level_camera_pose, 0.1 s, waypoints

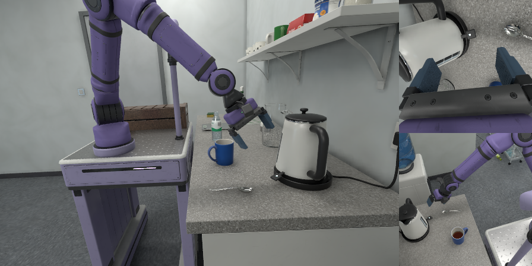R 163 173 553, 53 84 -10, -83 49 -27, 94. Camera 353, -2 27 96, 100 6 0
R541543388553584490417549473094

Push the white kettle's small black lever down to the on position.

done
